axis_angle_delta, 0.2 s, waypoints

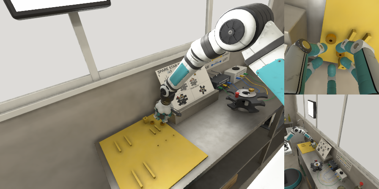R 696 15 914, 36 0 -93, 60 76 23, 38, tips 0 -27 147, 26 -8 146, 16 22 147, -16 22 146, -26 -8 146. Base. Camera 105 424 1489, 78 -39 -48, -52 -84 -16

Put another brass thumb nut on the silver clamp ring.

position: 0.2 0.8 -0.5; rotation: -0.24 -0.03 0.97 3.1; gripper: 3.9; thumb: 0.0 0.1 0.0; index: 0.0 0.0 0.0; middle: 0.1 0.0 0.0; ring: 0.0 0.0 0.0; little: -0.1 0.1 0.0
base: 0.0 0.0 0.0
